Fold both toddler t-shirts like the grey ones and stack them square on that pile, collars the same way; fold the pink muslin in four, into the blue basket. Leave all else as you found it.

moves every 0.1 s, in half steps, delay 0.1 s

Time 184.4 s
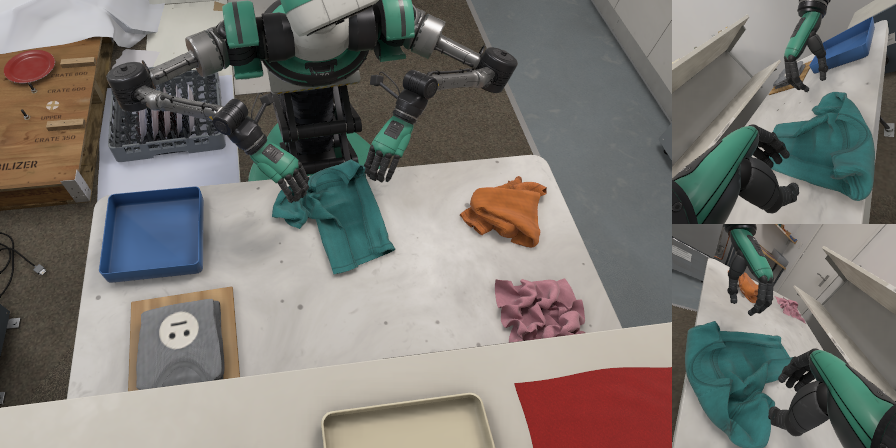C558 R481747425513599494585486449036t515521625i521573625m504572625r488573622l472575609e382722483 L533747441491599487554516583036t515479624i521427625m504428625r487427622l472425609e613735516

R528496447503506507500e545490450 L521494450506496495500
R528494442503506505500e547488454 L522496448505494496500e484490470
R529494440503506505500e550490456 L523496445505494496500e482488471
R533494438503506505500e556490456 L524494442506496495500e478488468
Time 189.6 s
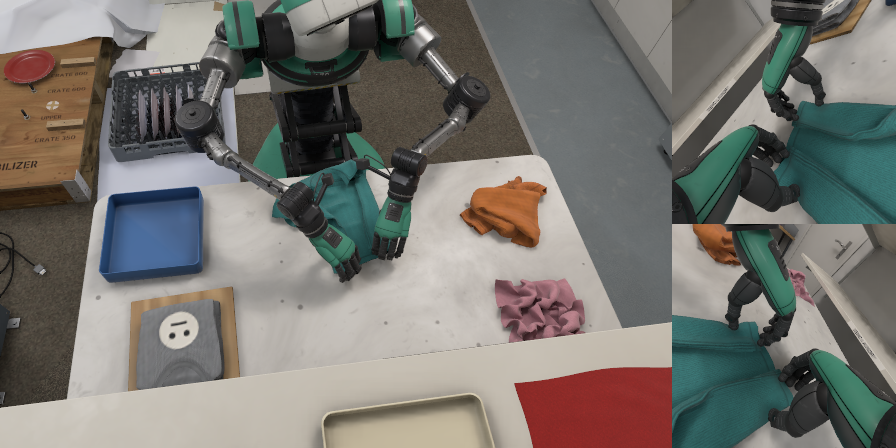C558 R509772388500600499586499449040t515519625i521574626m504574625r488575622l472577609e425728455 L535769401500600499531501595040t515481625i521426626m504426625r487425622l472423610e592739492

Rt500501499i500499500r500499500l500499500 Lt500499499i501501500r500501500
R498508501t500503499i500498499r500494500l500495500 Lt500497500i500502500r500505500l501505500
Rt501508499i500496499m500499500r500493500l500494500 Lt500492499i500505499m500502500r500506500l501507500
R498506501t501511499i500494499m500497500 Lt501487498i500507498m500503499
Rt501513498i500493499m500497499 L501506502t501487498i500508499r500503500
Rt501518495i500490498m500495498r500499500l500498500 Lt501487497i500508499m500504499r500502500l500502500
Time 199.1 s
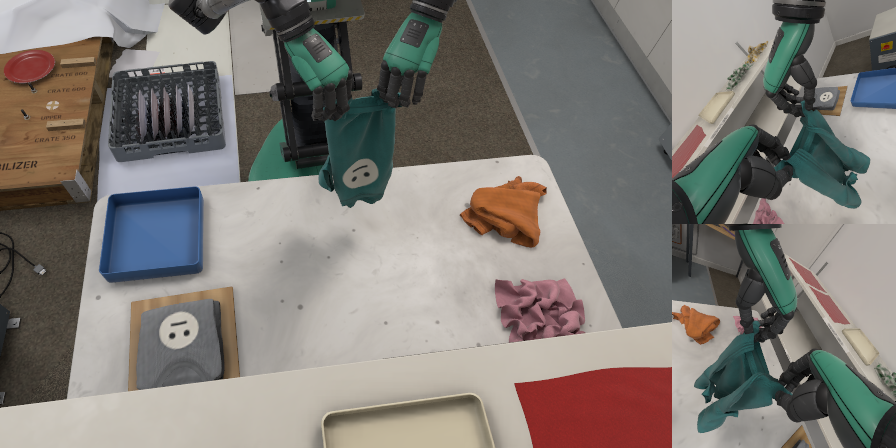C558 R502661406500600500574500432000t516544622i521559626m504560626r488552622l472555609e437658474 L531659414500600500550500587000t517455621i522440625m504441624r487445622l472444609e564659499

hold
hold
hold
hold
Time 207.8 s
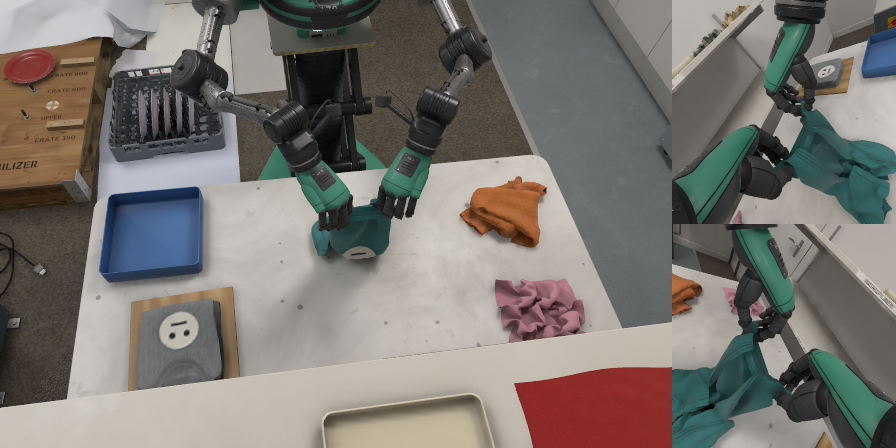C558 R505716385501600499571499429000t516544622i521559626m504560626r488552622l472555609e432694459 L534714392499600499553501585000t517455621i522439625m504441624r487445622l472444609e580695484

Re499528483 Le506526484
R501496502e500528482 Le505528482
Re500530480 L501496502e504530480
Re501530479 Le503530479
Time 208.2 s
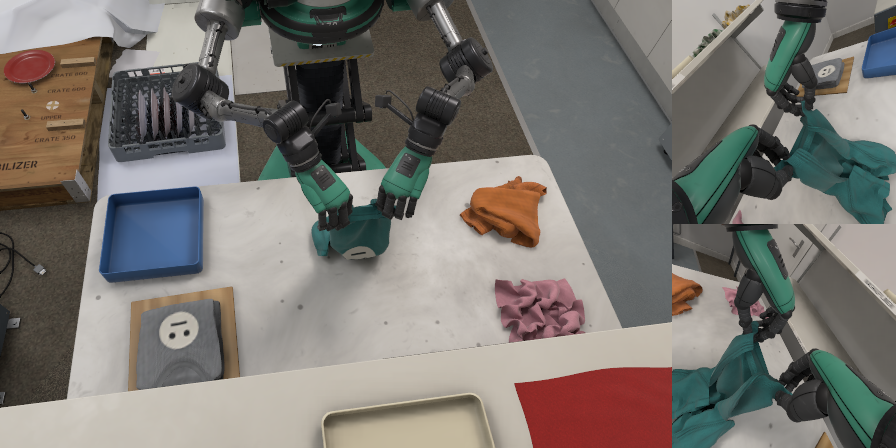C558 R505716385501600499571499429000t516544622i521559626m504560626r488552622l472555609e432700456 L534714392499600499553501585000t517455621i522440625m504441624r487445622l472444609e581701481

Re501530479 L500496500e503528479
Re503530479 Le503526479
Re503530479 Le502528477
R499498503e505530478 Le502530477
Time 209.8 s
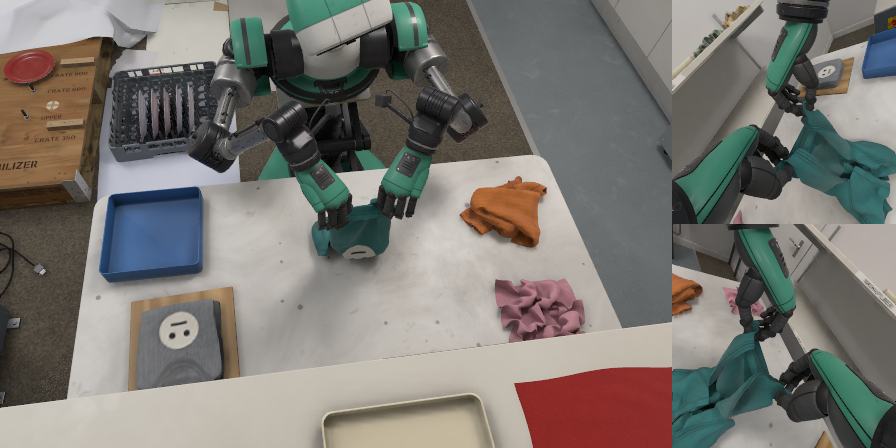C558 R505715385501600499571499429000t516544622i521559626m504560626r488552622l472555609e437724437 L534713392499600499553501585000t517455621i522439625m504441624r487445622l472444609e582724461

Re504510494
R500504500
hold
hold
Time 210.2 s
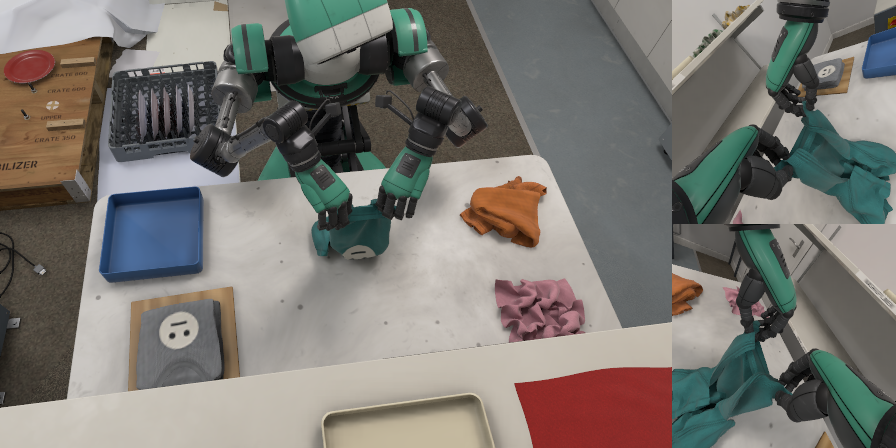C558 R505715385501600499571499429000t516544622i521559626m504560626r488552622l472555609e438726436 L534713391499600499553501585000t517455621i522439625m504441624r487445622l472444609e581725460

hold
hold
hold
hold
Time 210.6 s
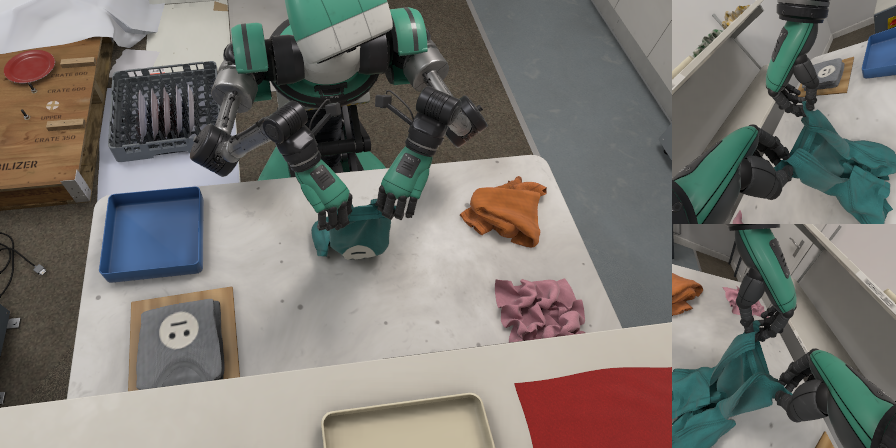C558 R505716385501600499571499429000t516544622i521559626m504560626r488552622l472555609e438726436 L534714392499600499553501585000t517455621i522439625m504441624r487445622l472444609e581725460

L500502500
R501506493 L500508496
R502514486500498500500 L503514488
R504524476 L505524478
R504532467 L505532469
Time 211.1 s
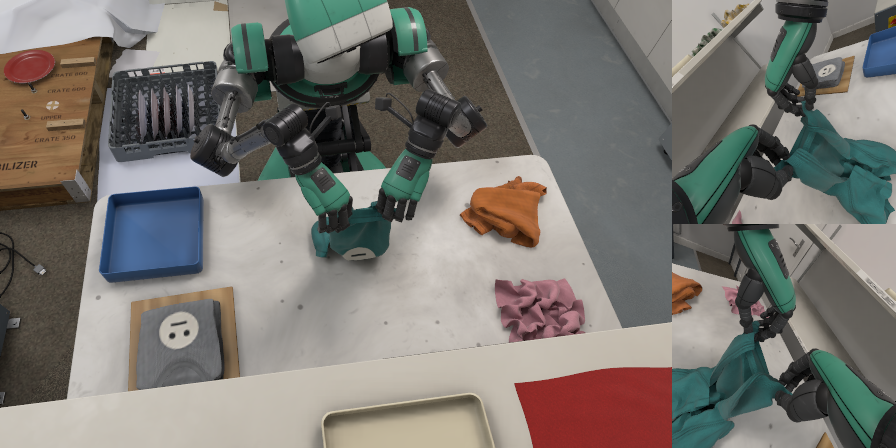C558 R505717384501600499571499430000t516544622i521559626m504560626r488552622l472555609e438727436 L534715390499600499553501585000t517455621i522439625m504441624r487445622l472444609e581726460

R505538460 L506540462
R506542457 L508542456499500498500
R508544456 L507544455
R508546456 L505546455
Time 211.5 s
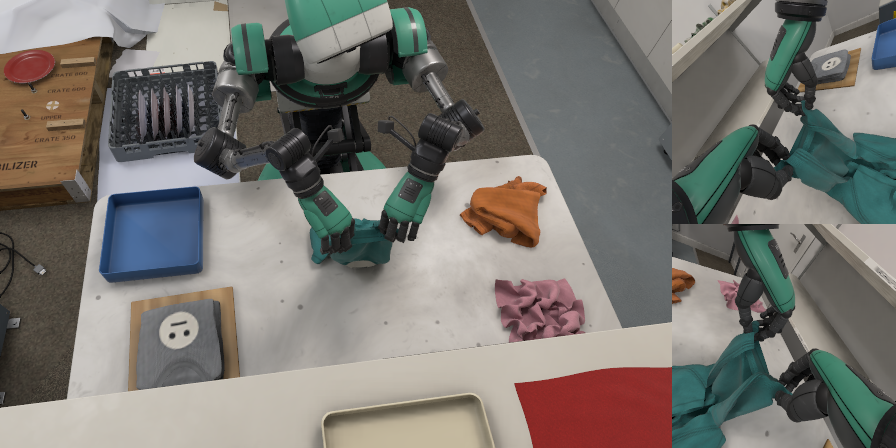C558 R506725375500600499571499430000t516544622i521559626m504560626r488552622l472555609e440729436 L536723382500600499553501585000t517455621i522439625m504441624r487445622l472444609e580728459

R507546455 L508546456
R508546456 L508546456
R508546456 L507546459
R506546457 L507546459
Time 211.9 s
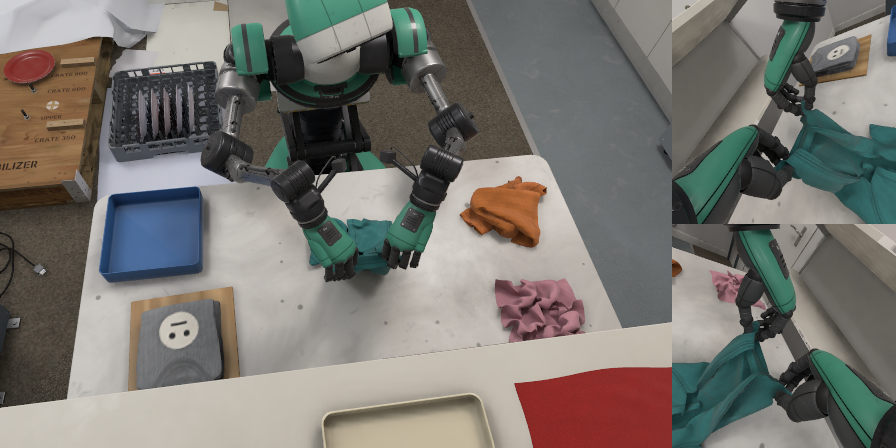C558 R508735366500600499571499430000t516544622i521559626m504560626r488552622l472555609e444731436 L537733372500600500553500585000t517455621i522439625m504441624r487445622l472444609e576729458

R507546459 L507546459
R507546459 L509546458
R507546459 L507548459
R505546460 L508546461
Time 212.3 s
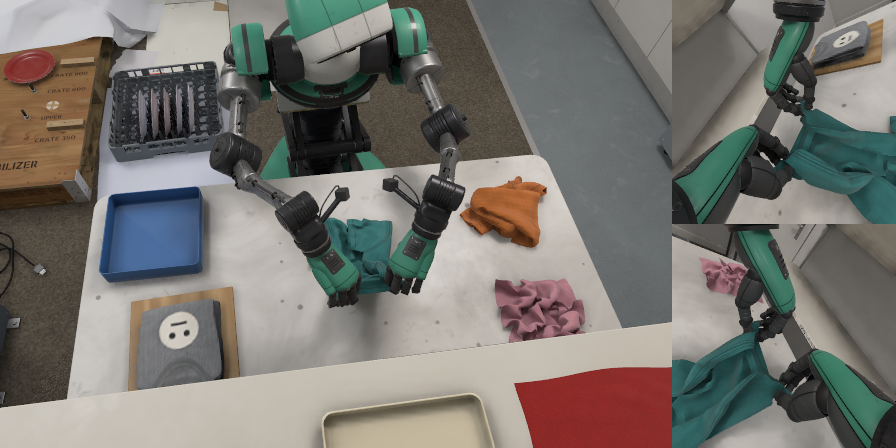C558 R510746356500600499571499430000t516544622i521559626m504560626r488552622l472555609e449731436 L539744363500600500553500585000t517455621i522439625m504441624r487445622l472444609e572729457

R505536469 L505534469
R503522479 L502522477
R503516483 L503518483
R503518483 L503516483e458458496
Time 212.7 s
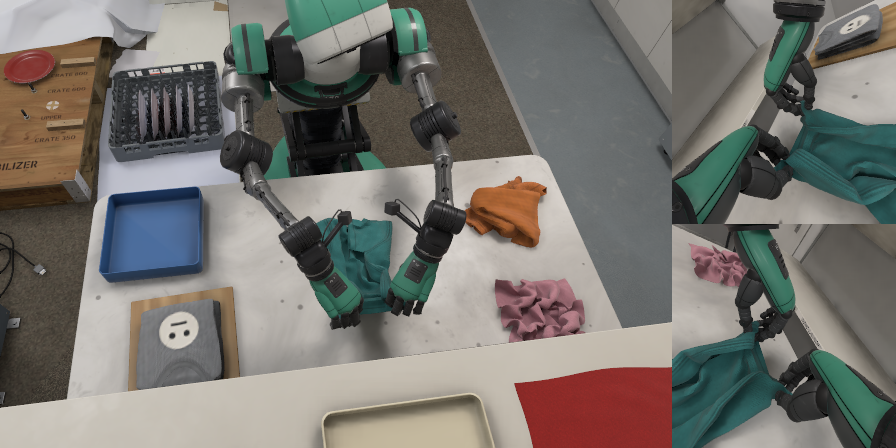C558 R511754349500600499571499430000t516544622i521559626m504560626r488552622l472555609e455729436 L540752356500600500553500585000t517455621i522439625m504441624r487445622l472444609e564725456

R505520482 L503516488e438436501
R503524479 L502510495e453454504
R505526478
R505520487e548456513
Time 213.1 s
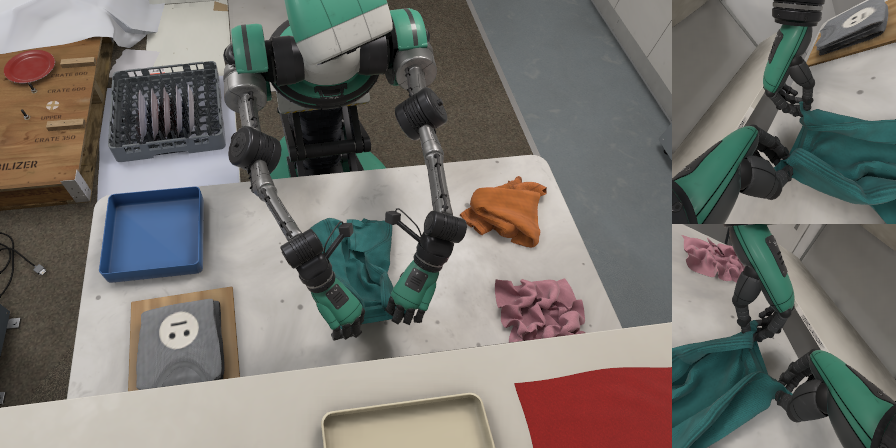C558 R512759345501600499571499430000t516544622i521559626m504560626r488552622l472555609e461726437 L541755354500600499553501585000t517455621i522439625m504441624r487445622l472444609e555715456

R503506496e523476507
hold
hold
R500500500
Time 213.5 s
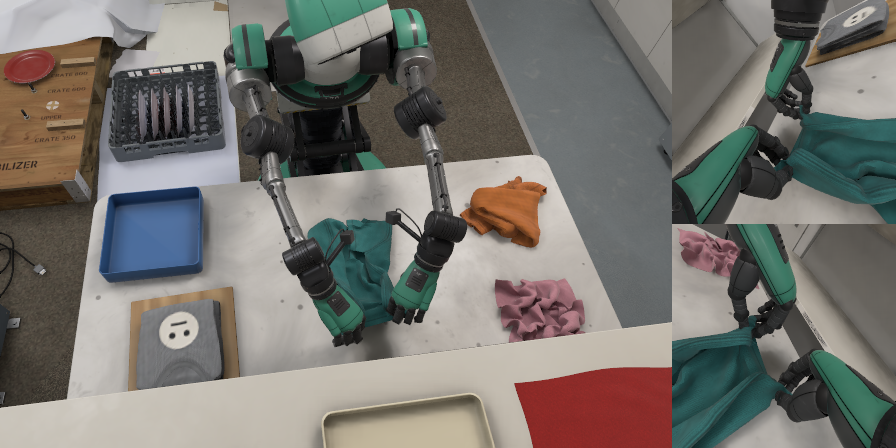C558 R512761344500600499571499430000t516544622i521559626m504560626r488552622l472555609e467720439 L541755354500600499553501585000t517455621i522439625m504441624r487445622l472444609e554715456

hold
hold
hold
hold
Re491512495
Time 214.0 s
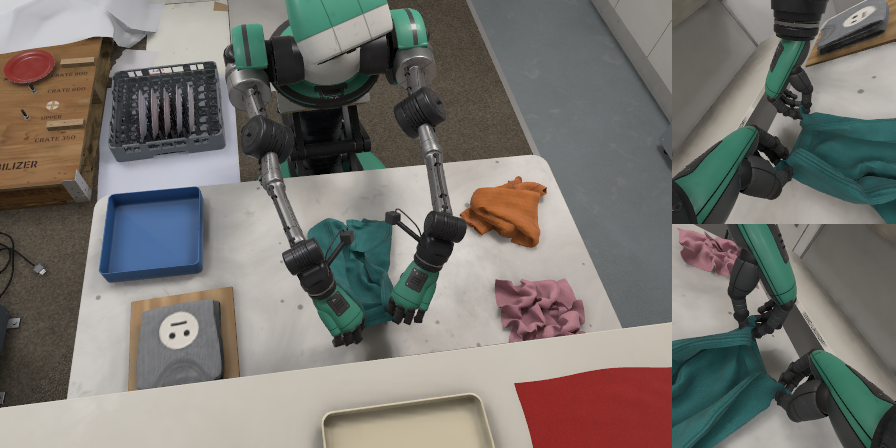C558 R512761344500600499571499430000t516544622i521559626m504560626r488552622l472555609e467720439 L541755354500600499553501585000t517455621i522439625m504441624r487445622l472444609e554715456

L501498502 B501500500
R499500503
L501498502
R499500503
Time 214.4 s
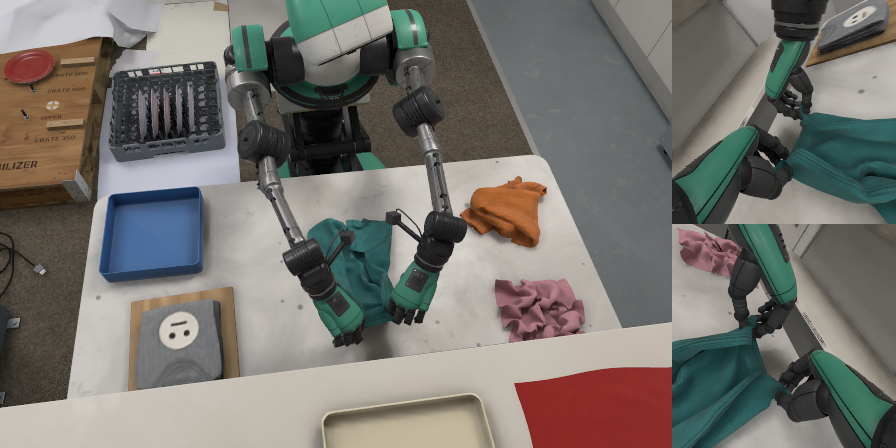C558 R512762343500600499571499430000t516544622i521559626m504560626r488552622l472555609e465723437 L541755353500600499553501585000t517455621i522439625m504441624r487445622l472444609e554714456

hold
hold
R500500500
hold
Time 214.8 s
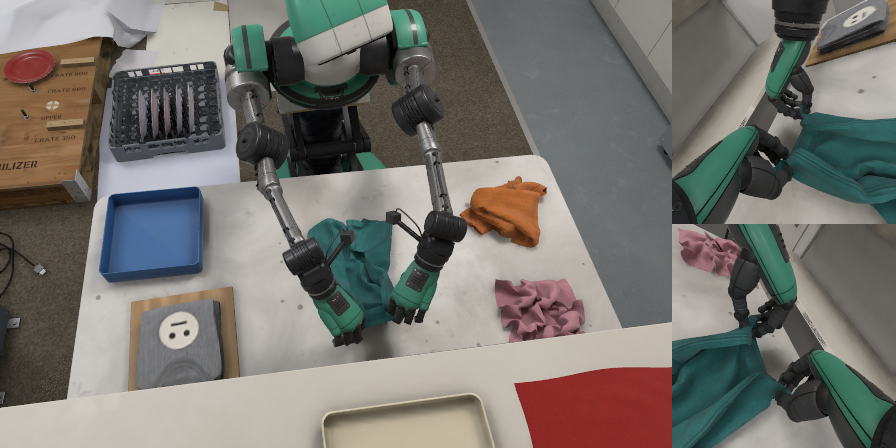C558 R512762344500600499571499430000t516544622i521559626m504560626r488552622l472555609e464724437 L541755354500600499553501585000t517455621i522439625m504441624r487445622l472444609e553713456

hold
hold
B505500500
B511500500
B517500500
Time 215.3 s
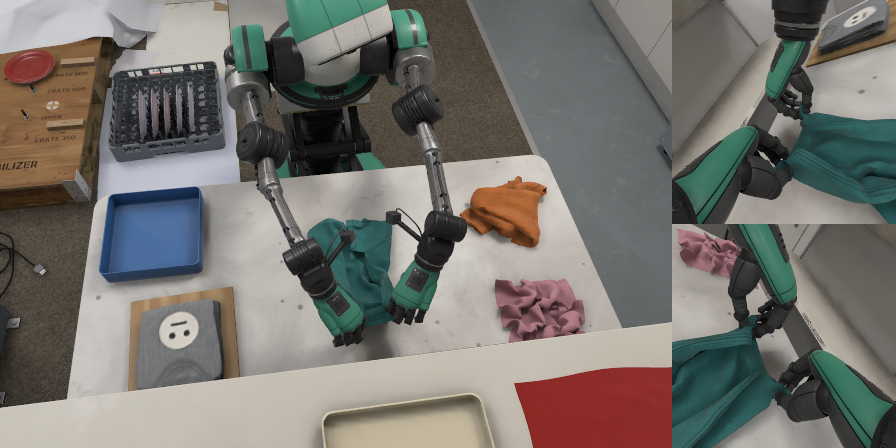C558 R513761343500600498571499430000t516544622i521559626m504560626r488552622l472555609e465724436 L541754353500600499553501585000t517455621i522439625m504441624r487445622l472444609e553713456

B520500500
B521500500
B517500500
B511500500
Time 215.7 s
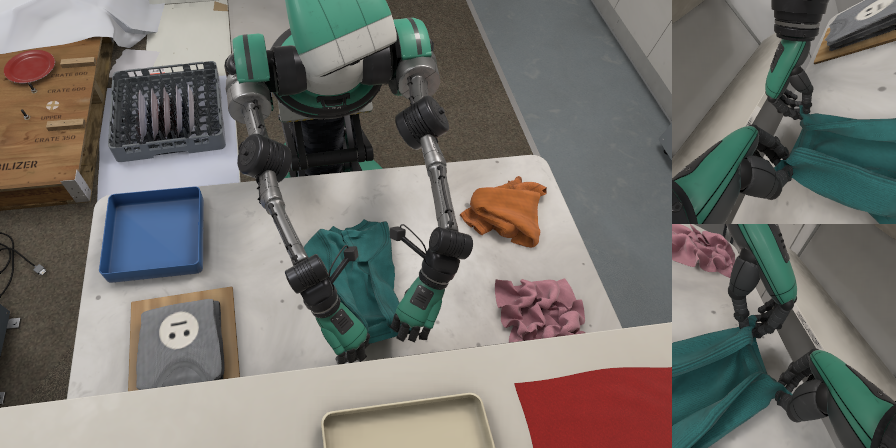C558 R514762334500600499571499430000t516544622i521559626m504560626r488552622l472555609e466724428 L543756344500600499553501585000t517455621i522439625m504441624r487445622l472444609e555713448

hold
hold
hold
hold
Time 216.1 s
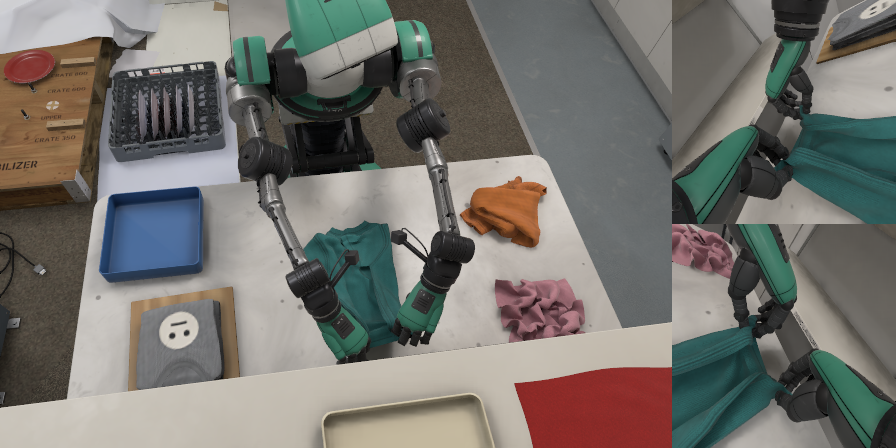C558 R514761332500600499571499430000t516544622i521559626m504560626r488552622l472555609e467723426 L543755342500600499553501585000t517455621i522439625m504441624r487445622l472444609e555713445

hold
hold
hold
hold
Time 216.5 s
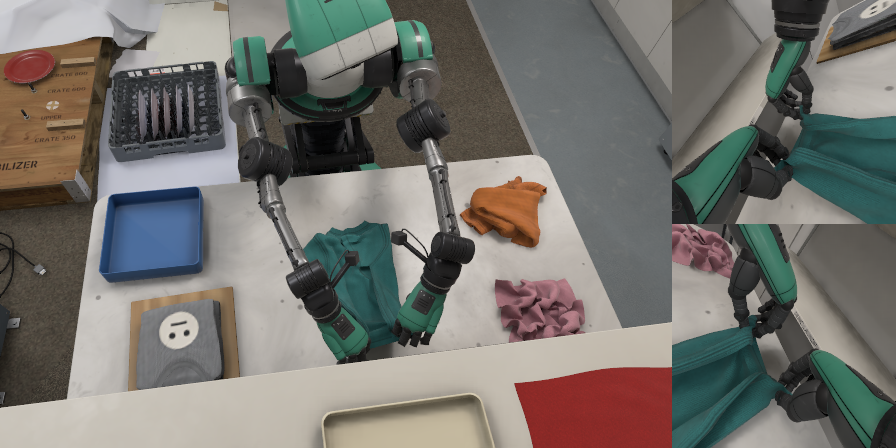C558 R515762332500600499571499430000t516544622i521559626m504560626r488552622l472555609e467724426 L543755342500600499553501585000t517455621i522439625m504441624r487445622l472444609e555713445

hold
L503500496500498500500
L507500492498496501500
L514504491498494501500e529528495
